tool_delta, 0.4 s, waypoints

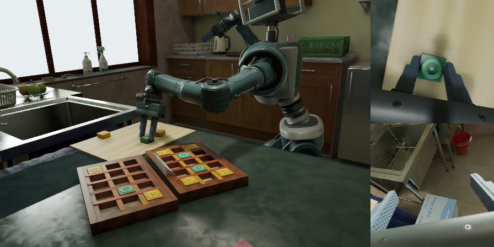R 102 40 1704, -85 51 10, 18 11 98, 110. L -157 356 1015, -21 95 -25, -78 -1 62, 37. Base. Camera 391, -1 30 95, 100 4 0

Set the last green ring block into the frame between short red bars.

L503500492500500500463 B500500500
